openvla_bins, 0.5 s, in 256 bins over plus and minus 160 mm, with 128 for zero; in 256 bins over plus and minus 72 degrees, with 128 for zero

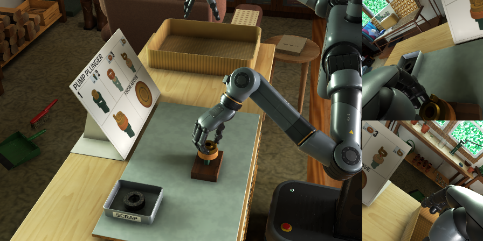R 79 -394 1698, 1 81 59, -95 -17 25, 96, tips 17 -13 122, 29 106 123, 6 107 125, -18 107 121. L 83 66 1353, 3 81 58, 90 -28 34, 32, tips 17 -22 124, 26 -71 125, 6 -71 125, -15 -71 121. Base. Camera 966, -1 -81 -59

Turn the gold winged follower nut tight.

128 128 128 128 128 128 255 128 128 128 128 128 128 128 128 128 128 128 128 125 128 128 129 178 165 84 128 128 127 128 128 128 128 128 128 128 128 128 128 128 128
